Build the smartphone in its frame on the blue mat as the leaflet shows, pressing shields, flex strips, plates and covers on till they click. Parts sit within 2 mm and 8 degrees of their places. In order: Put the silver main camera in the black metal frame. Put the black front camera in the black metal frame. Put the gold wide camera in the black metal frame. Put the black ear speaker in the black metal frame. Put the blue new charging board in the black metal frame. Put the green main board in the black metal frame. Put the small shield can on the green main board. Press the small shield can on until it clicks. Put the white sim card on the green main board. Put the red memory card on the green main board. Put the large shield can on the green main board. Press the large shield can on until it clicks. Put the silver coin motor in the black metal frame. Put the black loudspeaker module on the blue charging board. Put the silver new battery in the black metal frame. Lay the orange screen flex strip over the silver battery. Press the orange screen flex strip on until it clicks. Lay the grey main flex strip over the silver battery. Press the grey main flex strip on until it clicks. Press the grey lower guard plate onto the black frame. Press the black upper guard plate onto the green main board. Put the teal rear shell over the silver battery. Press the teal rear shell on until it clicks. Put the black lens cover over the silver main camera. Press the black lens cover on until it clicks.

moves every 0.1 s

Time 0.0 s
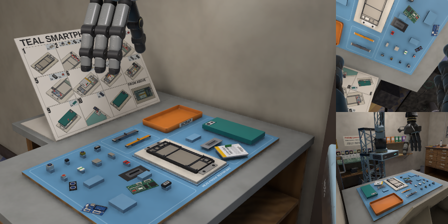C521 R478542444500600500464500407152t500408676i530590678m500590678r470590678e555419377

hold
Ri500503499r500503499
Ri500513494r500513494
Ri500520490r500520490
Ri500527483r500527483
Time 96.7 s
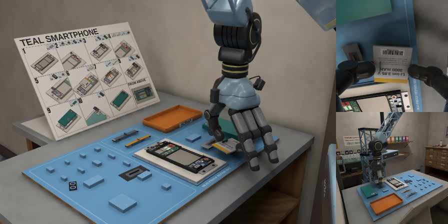C521 R540601455500600500561500421048t500463660i530611667m500534661r470611668e501448385

R490494497500449500500
R489495497500448500500
R489496497500448501500
R489497497500448501500e522486501
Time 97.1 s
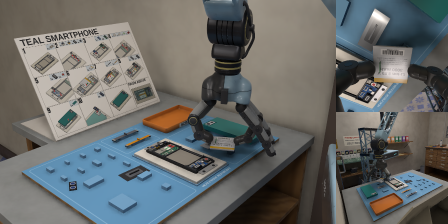C521 R535599454500600500599500486048t500463660i530611667m500534661r470611668e511440385

R489497496500448500500
R488497496500449500500
R488497497500449501500t500502499i500499501r500499500
R489498497500448501500
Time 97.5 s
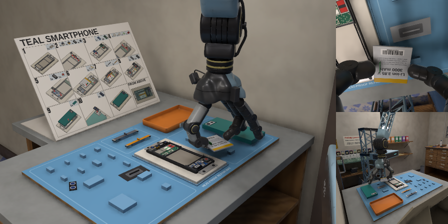C521 R531598453500600500581500558048t500463660i530611667m500534661r470611668e519435386

R489498496500448500500
R489498496500448500500
R489499497500448501500
R489500497500448501500
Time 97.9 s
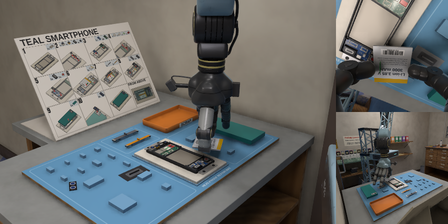C521 R526598451500600500517500599048t500463660i530610668m500534661r470610668e528432388

R489500496500448500500
R488500496500449500500
R488500497500449500500
R489501497500448500500
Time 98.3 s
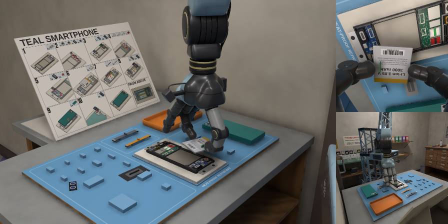C521 R521598450500600500452500588048t500463660i530610668m500534661r470610668e534431390

R488502496500448501500
R488502496500448501500
R489503497500448500500
R489503496500448500500
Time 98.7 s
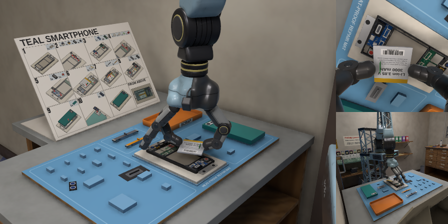C521 R516599448500600500402500519048t500463660i530610668m500534661r470610668e540430394

R489504496500449500500
R491504497500449501500e511503511
R492505497500449501500e511504513
R495506498500459500500e510504512
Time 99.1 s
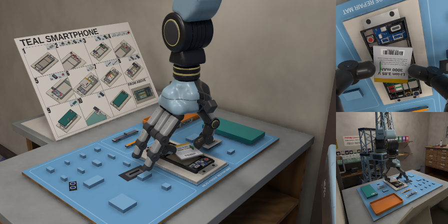C521 R512601447500600500416500446048t500463660i530610668m500534661r470610668e545432399

R497507499500474500500e506505511
R498505499500487500500
R499502499
hold
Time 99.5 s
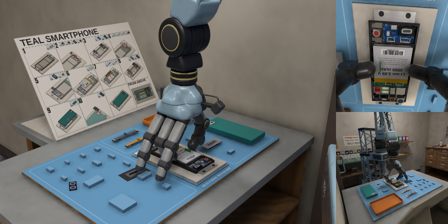C521 R511603447500600500433500426048t500463660i530610668m500534661r470610668e546433402

hold
R500502500
R501504500501501500500
hold
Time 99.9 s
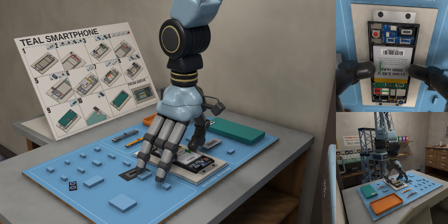C521 R511604447500600501432501427048t500463660i530610668m500534661r470610668e546433402

hold
hold
R500499500t500501500m500499500
Rt500499500m500499500
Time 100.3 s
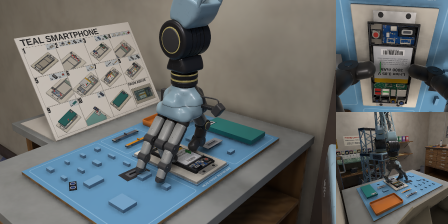C521 R511604447500600501432501427048t500463659i530610668m500534661r470610668e545433402

R500499500t500499501m500501501
R500499500t500499502m500501502
R500496500t500499501i500503498m500502503r500503498
R500494500t500501498i500514489m500498498r500515489
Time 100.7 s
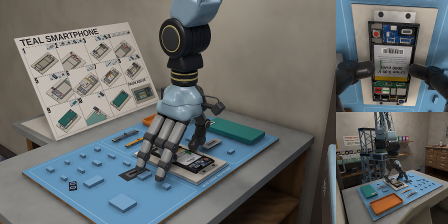C521 R511603447500600501432501427051t500462661i530612667m500536663r470612666e546433402

R497493502500506500500t500506497i500514489m500494497
R493494506499514500500t500509498m500491498
R486496513499527500500t500510499m500490500
R479498519500539500500m500489500
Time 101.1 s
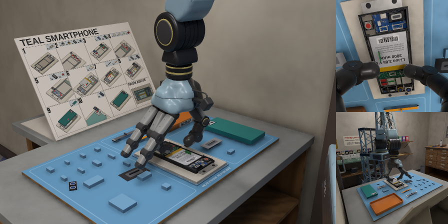C521 R507601451500600500414500449031t500471658i530624657m500526661r470625657e544433401

R471500526500544500500t500508500m500489500
R465500531499545500500t500509500m500489500
R463502535499545500500t500509500m500494500
R463503534500545500500t500505499m500499499
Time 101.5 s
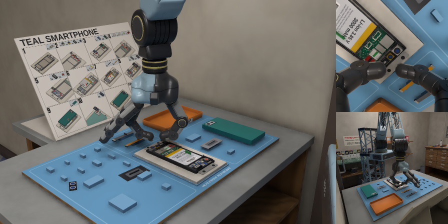C521 R495601462500600499400500505013t500479659i530624657m500515661r470625657e530440402

R468504528501545500500t500499498i500497502m500496498r500497502
R475504522501543500500t500499500i500501500m500498500r500499500
R484505515501533500500t500502500r500501499
R491506509501520501500t500505500
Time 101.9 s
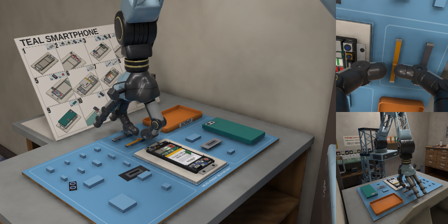C521 R484603472501600499421501561010t500480658i530624657m500513660r470623658e517447403

R496504504501509501500t500502499i500498502m500497499r500499501
Rt500501500i500501500m500500499r500500501
R500499500500500500500t500502500m500501500
hold
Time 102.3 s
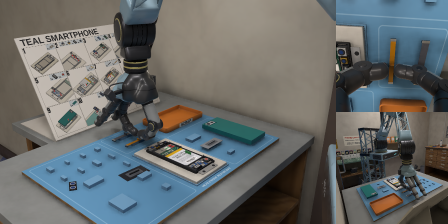C521 R483604473500600500426500567006t500483658i530625656m500513659r470624657e515449403

hold
R500503500
R500505500t500501500i500501499m500499500
R500505501t500504500m500495500
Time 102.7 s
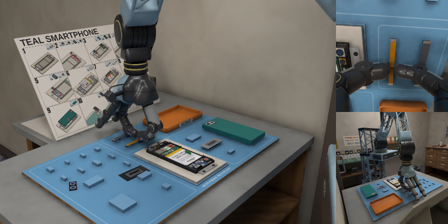C521 R483605473500600500426500567005t500485658i530624658m500513660r470625657e515449403

Rt500504500
Rt500504500m500495500
Rt500500499m500499499
Rt500501499i500499501m500497498r500496504
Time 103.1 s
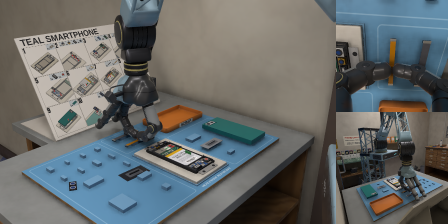C521 R483605473500600500426500567001t500487658i530623658m500511661r470624657e515450404

Ri500497503m500497497r500493506
Rt500502499i500496504m500496498r500493506
Ri500496504
Rr500495503
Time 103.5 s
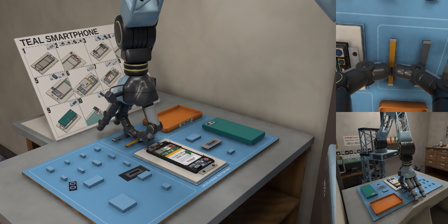C521 R483605473500600500426500567001t500486658i530619662m500510660r470618663e515450404

hold
R500499500i500497502r500495503
R500497500i500496503r500497503
R500494499500499500500
R503490497500494500500i500496502r500498501
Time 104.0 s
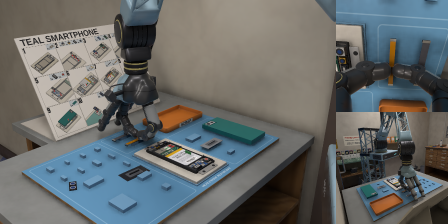C521 R483604473500600500426500567001t500486658i530614666m500510660r470612667e515449403

R507487494500486500500r500501499
R514488488500473500500i500497501r500501499
R521491481500461500500i500499501r500499500
R529494475500456499500
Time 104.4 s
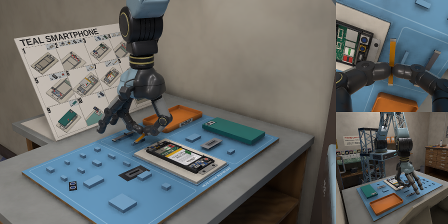C521 R487600469500600500410500543001t500486658i530610667m500510660r470612667e524443402

R535495469500455499500
R537497466500455499500
R537499467500455499500e531482492
R532502472499455499500e527487496
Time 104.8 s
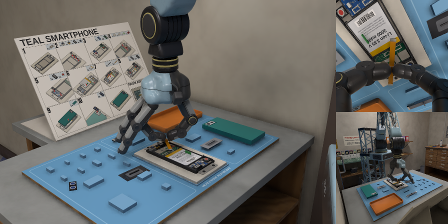C521 R501599456501600501403501478001t500486658i530610668m500510660r470610668e538434399

R525504477499457499500
R517507485500467499500
R511510491500479499500
R504508496500490500500
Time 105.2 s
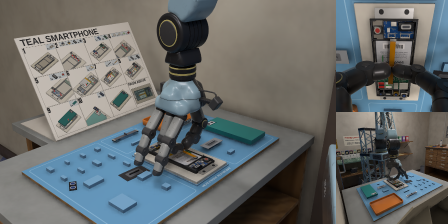C521 R511601448502600502431502428001t500486658i530610668m500510660r470610668e545432400

R502503499499498500500
hold
hold
R499502500501501499500
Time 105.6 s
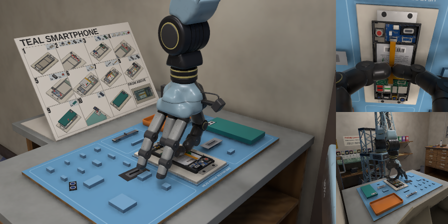C521 R511602447502600501432502426001t500486658i530610668m500510660r470610668e545432401

R500503500501501498500
hold
hold
hold
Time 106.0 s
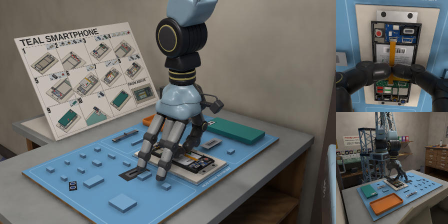C521 R511603447503600502432504427001t500487658i530610668m500510660r470610668e543433400

hold
Rt500501499m500498499
Rt500501500m500499500
Rt500499500m500501500
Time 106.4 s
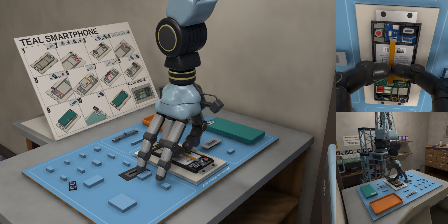C521 R511603447503600502432504427001t500487658i530610668m500511661r470610668e543433400

hold
Rt500498500m500502500
Rt500499500i500505496r500505497
R500499500i500510493r500510493
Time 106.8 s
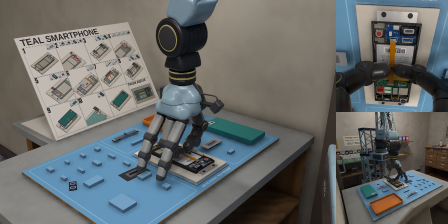C521 R512603447503600502432504427004t500485658i530611667m500512661r470611667e543433400

R500496500i500511492r500510493
R500496499500503500500t500497500i500508493m500503500r500509493
R500497499500509500500i500504496r500506495
R501499499500520500500i500503497
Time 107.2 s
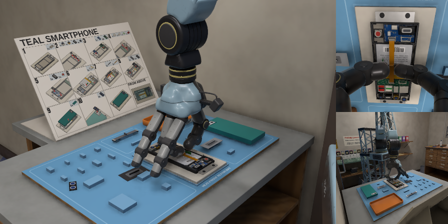C521 R512602447503600502428504431008t500483658i530622659m500514661r470622659e543432399

R502499499499534501500
R502499498499543501500m500501499r500501499
R503499498500545501500
R503498498500545501500
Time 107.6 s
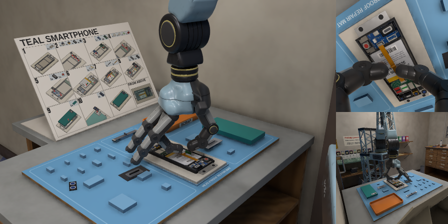C521 R512601446502600500402502481010t500482658i530624657m500516660r470624657e539432396

R504498497500545501500
R504498497500545501500
R503499497501544501500
R502499498501538500500
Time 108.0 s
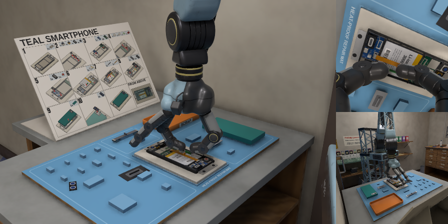C521 R514601445500600500411500546010t500482658i530624657m500516660r470624657e535431392

R501500499500526500500
R501501500500514500500
R501502500
R500502500500501500500
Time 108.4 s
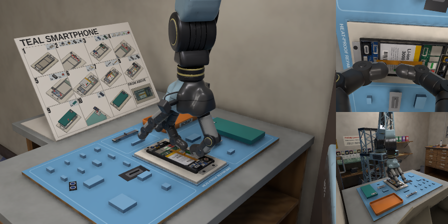C521 R514601445500600500426500568010t500482658i530624657m500516660r470624657e533431390

R500503500
R500504500
R499506501
R497509502
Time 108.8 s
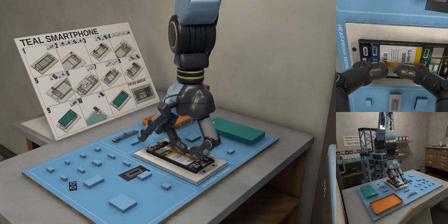C521 R514602445500600500426500568010t500482658i530624657m500516660r470624657e532432392

R496513504
R497513503m500501503
Rm500504506
Rt500501500i500499501m500504505r500499501
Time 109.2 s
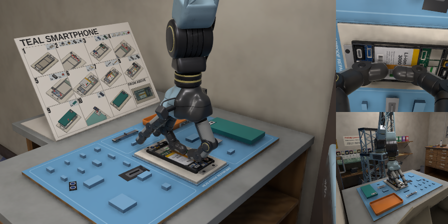C521 R513604446500600500426500567006t500482657i530624657m500511655r470624657e531434394

Rt500502500i500495504r500495505
R501505499i500494505r500493506
R503498497i500493505m500504505r500493506
R504490496i500494505
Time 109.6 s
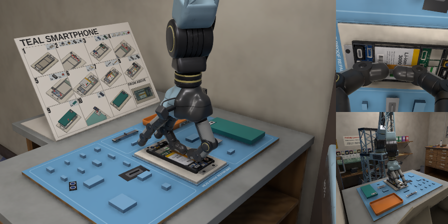C521 R513604446500600500426500567005t500483657i530619661m500512655r470619662e531433393

R504482497t500499501i500506495m500503505r500506494
R502483499i500507494
R501491499i500507494m500501501r500507494
hold
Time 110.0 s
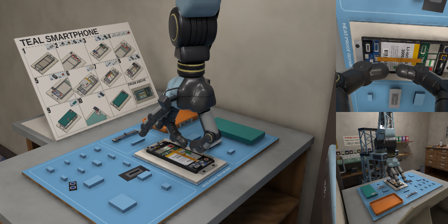C521 R514598445500600500426500567009t500483658i530623658m500516661r470624657e534430389

Ri500502499
hold
R498492502
R494478505
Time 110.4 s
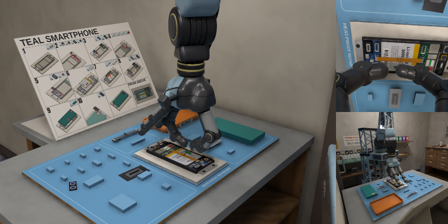C521 R514598445500600500426500567010t500483658i530625656m500516660r470625656e534429388

R488471510
R481476516
R473487525e485506502
R464494532
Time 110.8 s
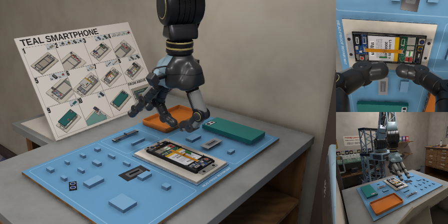C521 R507588452500600500426500568010t500483658i530625657m500516660r470625657e533428385

R459498536
R458502537
R458507538
R458512537
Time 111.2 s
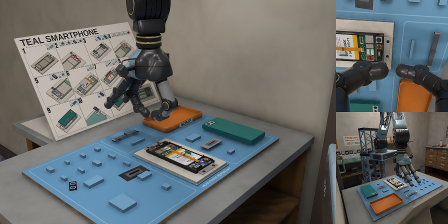C521 R489588468500600499426501567010t500483658i530625657m500516660r470625657e522437393

R461516534
R468519528
R477525520
R486532513
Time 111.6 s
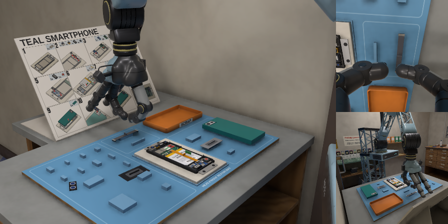C521 R475596480501600499426501567010t500483658i530625657m500516660r470625657e512450402

R493528507
R498515502
hold
hold
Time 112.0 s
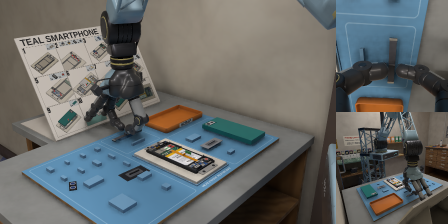C521 R474604481500600500426500567010t500483658i530625657m500516660r470625657e510455406

R500500500
R500502500
R500504500
R500505499t500503500m500496500
